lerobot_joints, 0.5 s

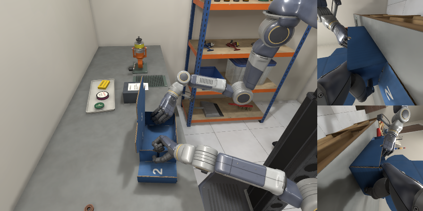R joints 12 12 -10 87 49 -68 -116, 527 -99 33, 66 9 -75, -7 100 5, 10, tips 15 30 126, 21 55 125, 3 54 125, -13 53 123, -27 52 109. L joints 76 17 -95 91 47 -31 -101, 534 101 29, 81 9 -58, -11 99 -1, 0, tips 15 -34 107, 20 -48 107, 7 -46 61, -10 -42 56, -22 -42 51. Torso joints 608. Base. Camera 487 532 616, 4 -79 -61, -100 -6 1
{"right_j1.pos": 11.8, "right_j2.pos": 11.5, "right_j3.pos": -10.0, "right_j4.pos": 86.7, "right_j5.pos": 49.3, "right_j6.pos": -68.1, "right_j7.pos": -115.6, "right_grip.pos": 11, "right_thumb_x.pos": 15.2, "right_thumb_y.pos": 29.6, "right_thumb_z.pos": 125.7, "right_index_x.pos": 21.2, "right_index_y.pos": 55.4, "right_index_z.pos": 125.1, "right_middle_x.pos": 3.5, "right_middle_y.pos": 54.1, "right_middle_z.pos": 124.8, "right_ring_x.pos": -12.7, "right_ring_y.pos": 52.7, "right_ring_z.pos": 122.6, "right_little_x.pos": -27.2, "right_little_y.pos": 52.2, "right_little_z.pos": 109.1, "left_j1.pos": 76.3, "left_j2.pos": 17.0, "left_j3.pos": -95.4, "left_j4.pos": 91.2, "left_j5.pos": 47.5, "left_j6.pos": -31.4, "left_j7.pos": -101.4, "left_grip.pos": 0, "left_thumb_x.pos": 14.7, "left_thumb_y.pos": -34.2, "left_thumb_z.pos": 107.3, "left_index_x.pos": 19.7, "left_index_y.pos": -48.2, "left_index_z.pos": 106.9, "left_middle_x.pos": 6.7, "left_middle_y.pos": -46.4, "left_middle_z.pos": 61.1, "left_ring_x.pos": -9.9, "left_ring_y.pos": -42.3, "left_ring_z.pos": 56.2, "left_little_x.pos": -21.9, "left_little_y.pos": -42.1, "left_little_z.pos": 50.9, "t1.pos": 608.0, "forward.pos": 0.0, "left.pos": 0.0, "turn_left.pos": 0.0}

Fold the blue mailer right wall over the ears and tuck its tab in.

{"right_j1.pos": 12.6, "right_j2.pos": 11.9, "right_j3.pos": -9.2, "right_j4.pos": 81.7, "right_j5.pos": 53.5, "right_j6.pos": -66.6, "right_j7.pos": -121.9, "right_grip.pos": 0, "right_thumb_x.pos": 17.6, "right_thumb_y.pos": 57.7, "right_thumb_z.pos": 116.0, "right_index_x.pos": 19.9, "right_index_y.pos": 44.9, "right_index_z.pos": 121.3, "right_middle_x.pos": 4.5, "right_middle_y.pos": 49.3, "right_middle_z.pos": 122.5, "right_ring_x.pos": -12.3, "right_ring_y.pos": 48.6, "right_ring_z.pos": 120.3, "right_little_x.pos": -27.0, "right_little_y.pos": 52.3, "right_little_z.pos": 109.1, "left_j1.pos": 75.3, "left_j2.pos": 17.6, "left_j3.pos": -96.1, "left_j4.pos": 88.7, "left_j5.pos": 50.3, "left_j6.pos": -28.3, "left_j7.pos": -104.2, "left_grip.pos": 0, "left_thumb_x.pos": 18.6, "left_thumb_y.pos": -48.1, "left_thumb_z.pos": 99.2, "left_index_x.pos": 21.5, "left_index_y.pos": -37.7, "left_index_z.pos": 99.2, "left_middle_x.pos": 6.5, "left_middle_y.pos": -45.3, "left_middle_z.pos": 63.1, "left_ring_x.pos": -10.0, "left_ring_y.pos": -42.5, "left_ring_z.pos": 56.2, "left_little_x.pos": -21.5, "left_little_y.pos": -42.2, "left_little_z.pos": 50.8, "t1.pos": 606.7, "forward.pos": 0.0, "left.pos": 0.0, "turn_left.pos": 0.0}
